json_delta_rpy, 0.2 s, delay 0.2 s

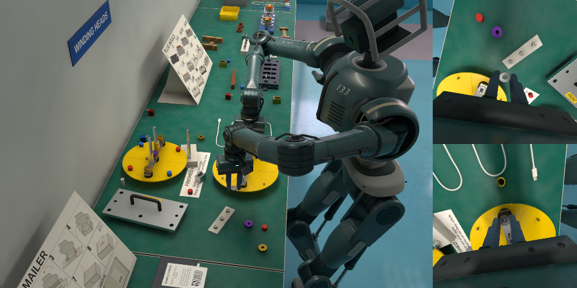R 347 -177 83, 0 0 -100, -96 27 0, 20. L 442 83 118, 1 0 -100, 100 5 1, 22. Base. Camera 627 1189 1135, -9 -79 -60, -99 12 0

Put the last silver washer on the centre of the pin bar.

{"right": {"position": {"x": 0.0, "y": 0.0, "z": -3.0}, "grip": 0.00}, "left": {"position": {"x": -0.4, "y": -0.2, "z": 0.3}, "grip": 0.00}}
